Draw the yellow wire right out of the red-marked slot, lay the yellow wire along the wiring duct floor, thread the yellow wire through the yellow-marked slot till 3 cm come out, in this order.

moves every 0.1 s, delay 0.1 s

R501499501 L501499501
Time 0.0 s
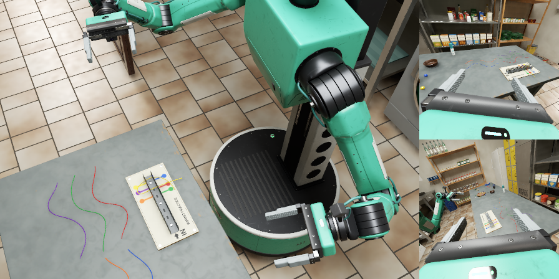C553 R430697471522517404403509479110e453752581 L532725351405528489492512599110e623778408

L500499501
L498497503500501502500
L494494507501503504500e498500498
L489490512503505506500e498500496
L485485516504507509500e496500495
L482481520505509511500e493501495
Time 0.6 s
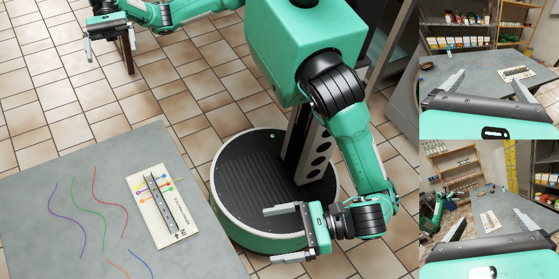C553 R430697471522517404403509479110e453752581 L530723354403524493495509599110e622778408

L480477524507511514500e492501494
L479473528509513516500e492502494
L480469530512514517500e491502493
L481465532514515518500e489502492
L483462532517516520500e488502491
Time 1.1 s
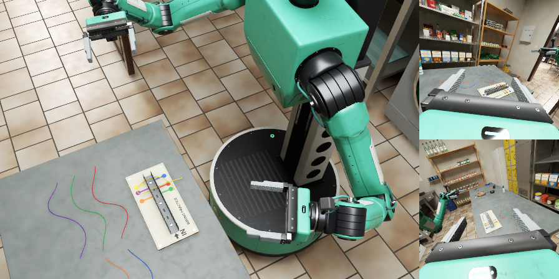C553 R430697471522517404403509479110e453752581 L520712364401501512512498599110e619778404

L486460530521517520500e487503491
L490459527524518519500e486502490
L492459522528519518500e485502490
L492461516531519516500e484502490
L490466509535519513500e483501489
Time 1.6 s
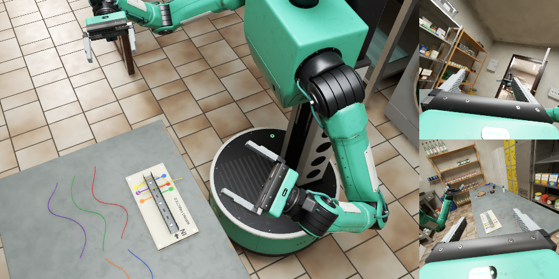C553 R430697471522517404403509479110e453752581 L510691380417456533548471583110e612779399

L487472503537520509500e483501489
L481479499539521504500e482500489
L474489496541521499500e482499488
L465500496542522494500e482499488
L455511500541521488500e479498486
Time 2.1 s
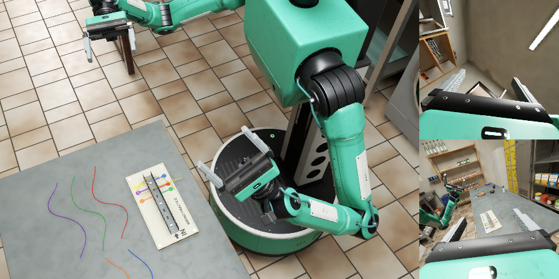C553 R430697471522517404403509479110e453752581 L501678381435426517575440528110e604779393

L444522509538520481500
L437533522531518475500e472495482
L436539535521515471500e468492479
L441542546508512468500e464489477
L450541551496509468500e461486475
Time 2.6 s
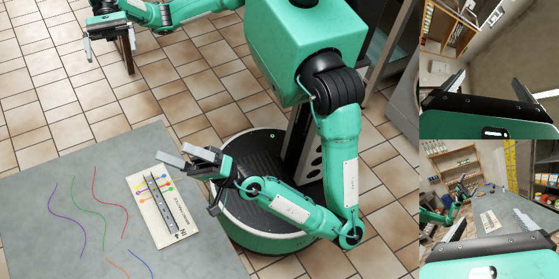C553 R430697471522517404403509479110e453752581 L471692387415448499549421462110e590777385

L460541554486508469500e460482474
L470542552478507471500e460478473
L480543548473508472500e461476474
L490543543469510473500e463474475
L499543536468511475500e465472478
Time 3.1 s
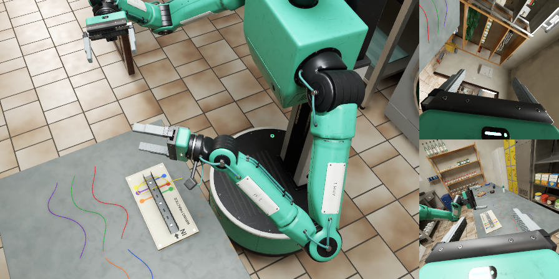C553 R430697471522517404403509479110e453752581 L450714413401501517495402480110e571770373

L506543528467512476500e469471479
L513542520467513477500e471471481
L518539512468513478500e474472484
L521536504469513479500e477474486
L523531498471513480500
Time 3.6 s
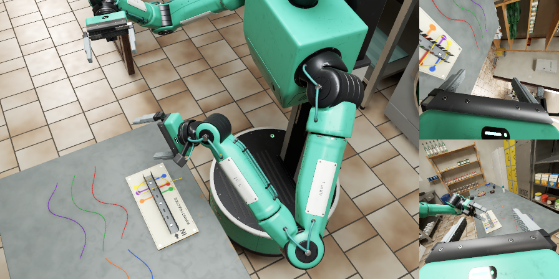C553 R430697471522517404403509479110e453752581 L454737427419554520456419538110e556756363

L524527493473512481500
L524522490476511483500
L523517488479510484500
L522513487481509486500
L519509487483508487500
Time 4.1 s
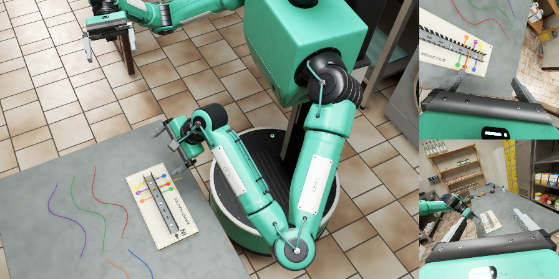C553 R430697471522517404403509479110e453752581 L466750423445583504448463577110e548744357

L517506488486506489500
L513504490489505491500e494488496
L511503492492504494500e497489496
L507501495495502496500
L504500498
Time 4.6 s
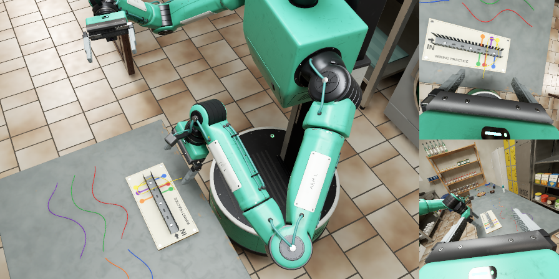C553 R430697471522517404403509479110e453752581 L474754418461591489454491588110e545737354

hold
hold
L501499500500500500500
hold
L501503500500500497497e498497499
L501511501501500494500e496492498
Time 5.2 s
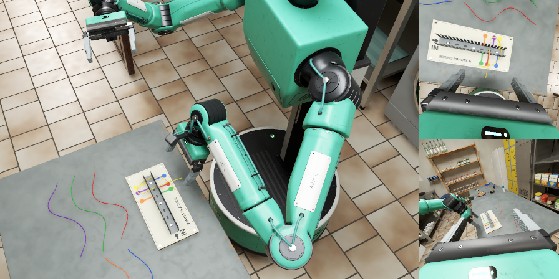C553 R430697471522517404403509479110e453752581 L474754417463592487454493588110e545737354

L500517501502499490497e495489496
L501521500503499488500e494489498
L501521500502499488497e494493499
L501521500502499489500
L501517500502499492497
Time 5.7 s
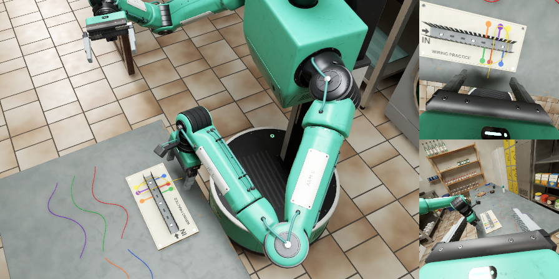C553 R430697471522517404403509479110e453752581 L474764417481598491452499588101e542732353

L501512500501500495500
L501508501500500498497
L501507501
L501506501500500500497
hold
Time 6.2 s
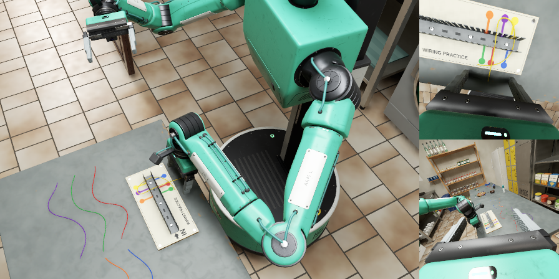C553 R430697471522517404403509479110e453752581 L475770417487599492451501587092e541734354

L501500500500500500497
hold
L501500500500500500497
hold
L501500500500500500497
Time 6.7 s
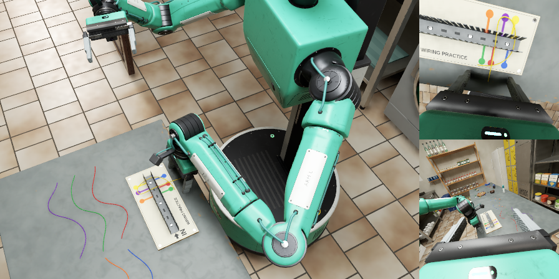C553 R430697471522517404403509479110e453752581 L475770417487599493451500587086e542734354

hold
L501500500500500500497
hold
L501500500500500500497
hold
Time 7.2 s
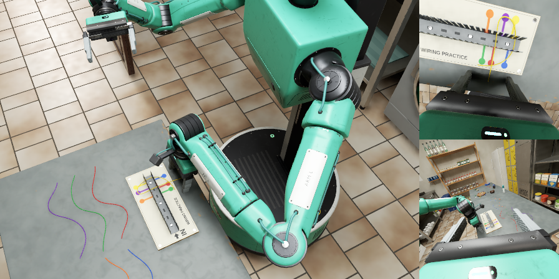C553 R430697471522517404403509479110e453752581 L475770417487599493451500587080e542734354

L501500500500500500497
hold
L501500501500500500497
hold
L501500500500500500497
